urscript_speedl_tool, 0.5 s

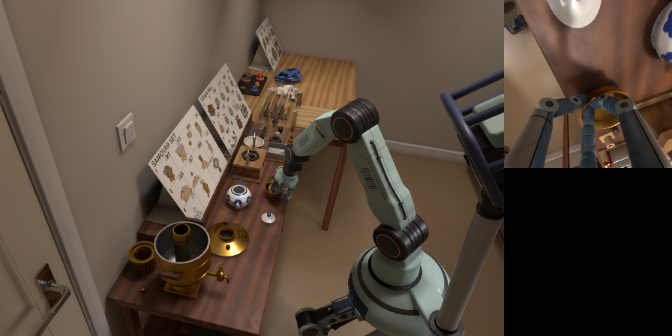R 176 1002 1146, -14 97 20, -52 -24 82, 0, tips 0 -9 144, 6 4 142, -4 4 142. Base. Camera 1039, 4 61 79, 100 -6 0

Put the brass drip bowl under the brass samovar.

speedl(in_tool([0.106, -0.086, -0.123, 0.00, 0.02, -0.15]), a=5)
rq_move(221)
set_thumb([0.000, -0.004, 0.002])
set_index([0.004, 0.000, 0.004])
set_middle([-0.002, 0.002, 0.004])
set_base([0.000, 0.000, 0.000])
